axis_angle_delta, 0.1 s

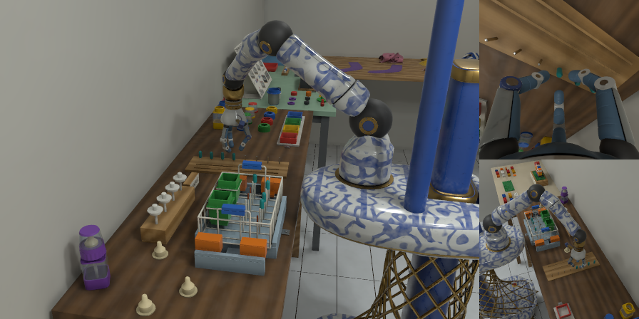R 511 -265 67, 1 0 -100, 100 4 1, 36, tips 0 -26 146, 22 13 146, -23 13 147. Base. Camera 121 1182 686, 23 -88 -41, -97 -24 -1

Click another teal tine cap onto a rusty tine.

position: 0.0 0.0 -0.8; gripper: 2.9; thumb: 0.0 0.5 0.0; index: -0.4 -0.2 0.0; middle: 0.5 -0.3 0.0
base: 0.0 0.0 0.0
